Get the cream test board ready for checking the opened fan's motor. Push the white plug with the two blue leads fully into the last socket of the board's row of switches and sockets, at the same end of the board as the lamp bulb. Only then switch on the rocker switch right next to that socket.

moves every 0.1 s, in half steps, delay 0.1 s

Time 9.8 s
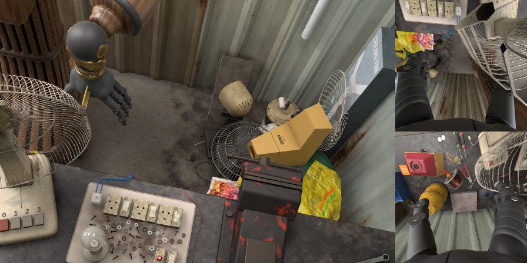C561 R354695347500600500599500483126t500425645i523574647m500574647r477574647e337665426 L472732391500600500401500517126t500576645i523426647m500426647r477426647e513665466

hold
R500494500e499496502 L500494500
R499480502e500482500 L500482500e500482500
R499464502e499472497 L499466502e500468500
R499452502e498470495 L499452502e497454501
R500446500e499462497 L499444502e495446502
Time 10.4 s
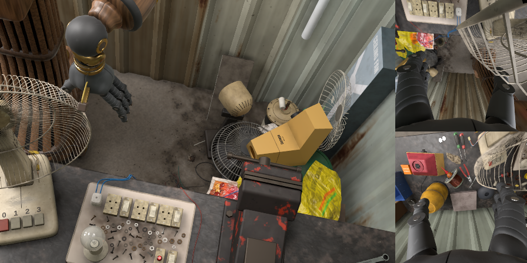C561 R354689347500600500599500483126t500425645i523574647m500574647r477574647e336662426 L472727391500600500401500517126t500576645i523426647m500426647r477426647e513661466

R500450500e500456500 L499448502e497450501
R500456500e500456500 L500456500e500458500
R500458500e500458500 L500460500e501460498
R501466498e502456501 L500466500e504466497
R500480500e502460505 L500480500e505480498
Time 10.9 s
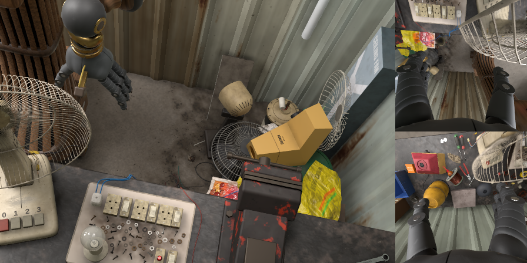C561 R354676347500600500599500483126t500425645i523574647m500574647r477574647e336650425 L472713391500600500401500517126t500576645i523426647m500426647r477426647e512647466

hold
hold
hold
hold
hold
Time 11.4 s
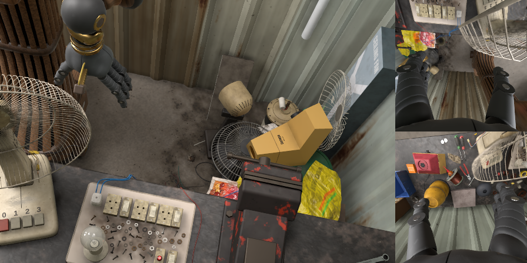C561 R354675347500600500599500483126t500425645i523574647m500574647r477574647e337645426 L472712391500600500401500517126t500576645i523426647m500426647r477426647e513645466

Li500498499r500498499
Li500491496r500491496
Li500483491r500483491
Li500481489r500481489
Li500481487r500481487
Li500486490r500486490
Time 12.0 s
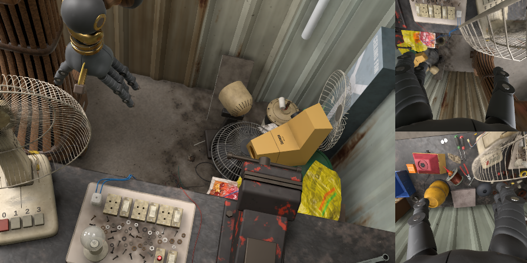C561 R354675347500600500599500483126t500425645i523574647m500574647r477574647e337645426 L472712391500600500401500517126t500576645i523408637m500426647r477408637e513645466

Li500492494r500492494
hold
hold
L514500498t500491500m500509500
L532500494t500488500m500512500
L552504486t500489500m500511500
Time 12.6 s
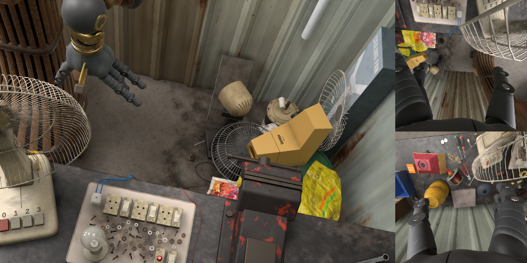C561 R354675347500600500599500483126t500425645i523574647m500574647r477574647e337645426 L473712391500600500401500517126t500574645i523397629m500429647r477397629e514647466

L566508480t500491499m500511499
L574514475t500493500m500511500
L573520472t500494500m500511500
L564526472t500494500m500512500
L553528471t500493499m500505500
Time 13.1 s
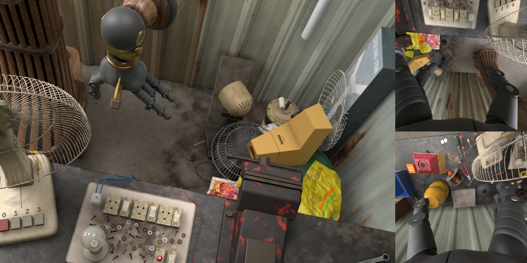C561 R354675347500600500599500483126t500425645i523574647m500574647r477574647e337645426 L490715385499600500401499517094t500559646i523397629m500448647r477397629e520666465

L541526474t500492499m500505500
L530524477t500492499
L516514486t500499500m500506500
Lt500487500i500502502m500525496r500502502
Lt500497500i500500499m500499500r500500499
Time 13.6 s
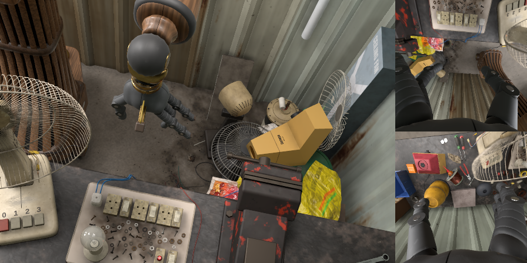C561 R354675347500600500599500483126t500425645i523574647m500574647r477574647e337645426 L501722378500600501401500517076t500550645i523397629m500456647r477397629e518662462

Lt500497500m500493501
Lm500488501
Li500498498r500498498
Li500498498r500498498
L499498502
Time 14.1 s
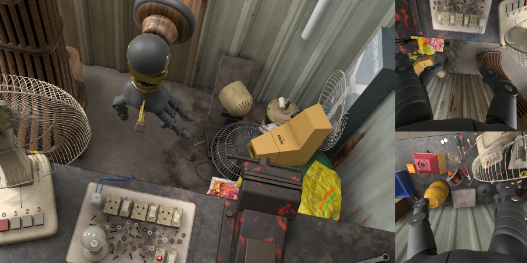C561 R354675347500600500599500483126t500425645i523574647m500574647r477574647e337645426 L501722378500600500401500517072t500546645i523401633m500457647r477401633e518662462

hold
L499500502i500498498r500498498
hold
hold
L500500500i500497498r500497498
L501508498498500499500
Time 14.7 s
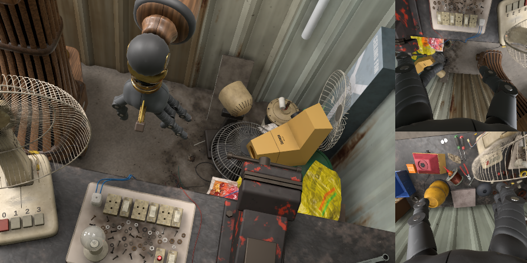C561 R354675347500600500599500483126t500425645i523574647m500574647r477574647e337645426 L500722378500600500401500517072t500546645i523404635m500456647r477404635e518662462

L501520494496500500500i500496497r500496497
L502536488494498499500i500495496r500495496
L502550483492498498500
L502562479488498496500
L499574475486498497500
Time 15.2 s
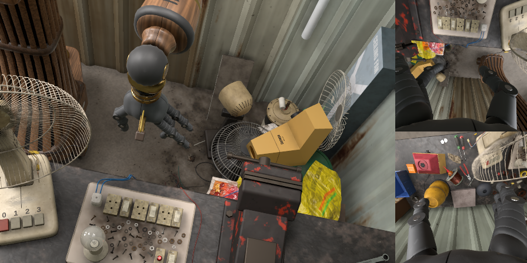C561 R354675347500600500599500483126t500425645i523574647m500574647r477574647e337645426 L501731375501600495401502516072t500546645i523398630m500456647r477398630e520668462

L493582474483498498500
L489588474480498499500
L484592474478498500500
L479592476478498500500
L471590478477498501500
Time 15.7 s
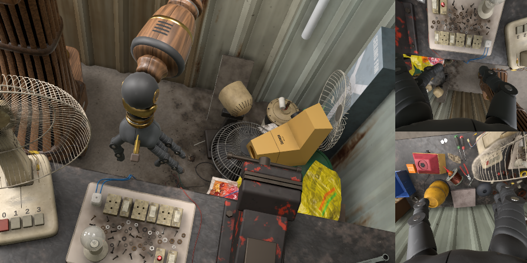C561 R354675347500600500599500483126t500425645i523574647m500574647r477574647e337645426 L499756368503597478401506513072t500546645i523397629m500456647r477397629e521687462

L465586480473500504500
L463580485473500504500
L460572491475500505500
L456562493477500506500
L457552496477498506500
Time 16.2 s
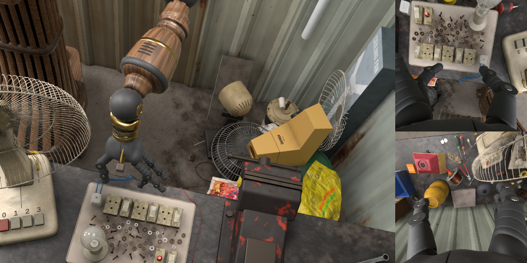C561 R354675347500600500599500483126t500425645i523574647m500574647r477574647e337645426 L488778363499590456401505511072t500546645i523397629m500456647r477397629e519711468

L460544499478500507500
L463534501481500506500
L467526503484500505500
L471520503487500504500
L479514502491500504500
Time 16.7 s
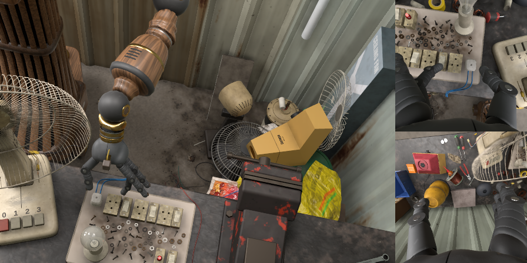C561 R354675347500600500599500483126t500425645i523574647m500574647r477574647e337645426 L478788362494580440401501511072t500546645i523397629m500456647r477397629e513726475

L487508503
L495502502497500501500
hold
hold
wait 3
L502500501
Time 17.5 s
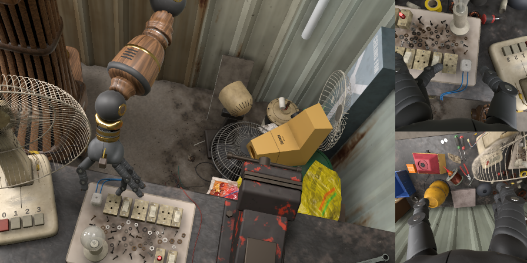C561 R354675347500600500599500483126t500425645i523574647m500574647r477574647e337645426 L475789363493578437401500511072t500546645i523397629m500456647r477397629e511730477

hold
hold
L500500500m500501500
L493510496502504496500t500491500m500509500
L488520494503508495500t500488500m500512500
L486528493503510495500t500488500m500512500
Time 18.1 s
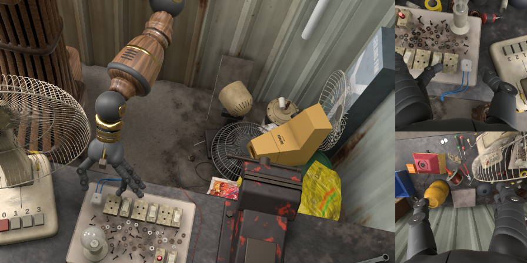C561 R354675347500600500599500483126t500425645i523574647m500574647r477574647e337645426 L475791362493578438401501512069t500545645i523397629m500458647r477397629e510732477

L486532493503508495500t500488500m500512500
L490530497502504496500t500488500m500512500
R499498502 L496522500t500488500m500512500
L497512501t500498499m500502499
Lt500494498i500502502m500507498r500502502
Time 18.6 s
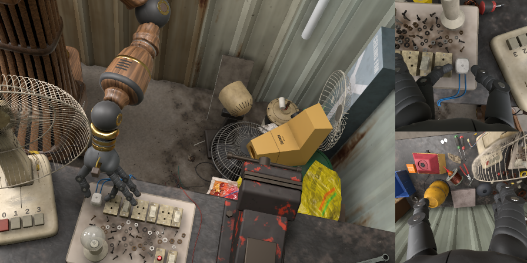C561 R354675347500600500599500483126t500425645i523574647m500574647r477574647e337645426 L472799361493580440402504517032t500527645i523397629m500477647r477397629e501744478

Lt500497500i500501500m500501500r500501500
Lt500495499i500501501m500506499r500501501
Lt500493498i500503503m500510497r500503503
Lt500491497i500505504m500514495r500505504
Li500507506r500507506
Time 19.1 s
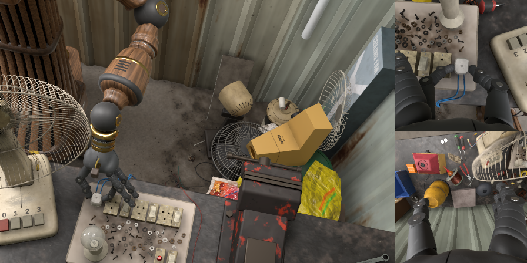C561 R354675347500600500599500483126t500425645i523574647m500574647r477574647e337645426 L472799361493580440402504517025t500523644i523400632m500481646r477400632e501745478

L502498501i500506505m500513496r500506505
L502492501i500507505r500507505
L500484500
L499478502t500491498
L502476501502500501500
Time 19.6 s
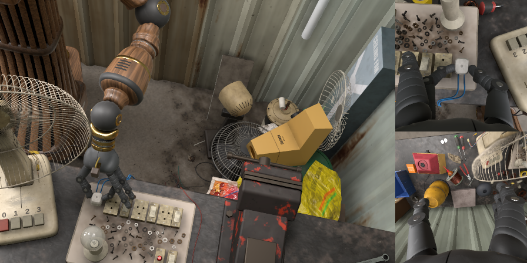C561 R354675347500600500599500483126t500425645i523574647m500574647r477574647e337645426 L472797361493580440402504517023t500523644i523411640m500482646r477411640e502743477

L517478498504502500500
L530482495505504498500
L537490494505504498500
L539498493507504499500
L532500494507504499500
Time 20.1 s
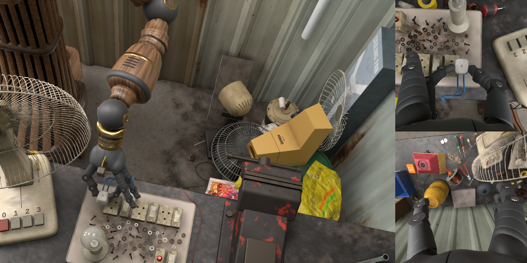C561 R354675347500600500599500483126t500425645i523574647m500574647r477574647e337645426 L478793360492582443402504519023t500522645i523414642m500481646r477414642e508735475

L522502496
L512502499501502498500
hold
hold
hold
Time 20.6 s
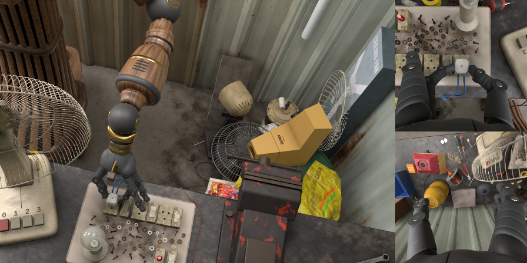C561 R354675347500600500599500483126t500425645i523574647m500574647r477574647e337645426 L483793359491584446403504522023t500522645i523414642m500481646r477414642e509733473

hold
hold
hold
hold
hold
